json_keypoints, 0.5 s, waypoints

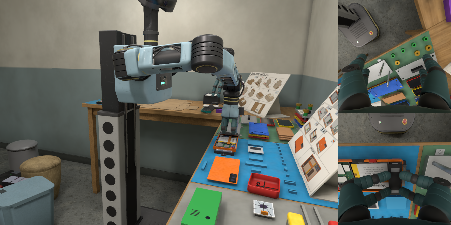R 401 22 27, 0 0 -100, 1 100 0, 13, tips 19 -14 109, 19 16 110, -19 15 110, -19 -15 109. L 331 370 154, 0 0 -100, 50 87 0, 112, tips 19 66 131, 19 -66 131, -19 -66 131, -19 66 131. Base. Camera 467 -937 321, -32 92 -21, 94 33 1
{"right": {"points": [400.5, 22.4, 146.6, 400.4, 5.5, 26.6, 400.6, 38.9, 26.6], "thumb": [18.6, -14.0, 109.4], "index": [18.6, 15.6, 109.8], "middle": [-18.6, 15.5, 109.7], "ring": [-18.6, -14.5, 109.4]}, "left": {"points": [331.3, 370.2, 273.9, 364.0, 427.0, 153.7, 298.3, 312.8, 154.1], "thumb": [18.6, 66.1, 131.1], "index": [18.6, -66.0, 131.1], "middle": [-18.6, -66.0, 131.1], "ring": [-18.6, 66.1, 131.1]}, "base": [0.0, 0.0, 0.000]}

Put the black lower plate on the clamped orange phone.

{"right": {"points": [400.0, 22.8, 140.4, 399.2, 12.5, 20.4, 399.3, 32.5, 20.4], "thumb": [18.5, -10.2, 106.8], "index": [18.6, 9.9, 107.0], "middle": [-18.6, 10.4, 106.1], "ring": [-18.6, -9.7, 106.0]}, "left": {"points": [331.3, 369.7, 273.9, 364.0, 426.6, 153.8, 298.4, 312.5, 154.1], "index": [18.6, -66.1, 131.1], "middle": [-18.6, -66.1, 131.0], "ring": [-18.6, 66.1, 131.0]}, "base": [-0.3, -0.1, -0.001]}
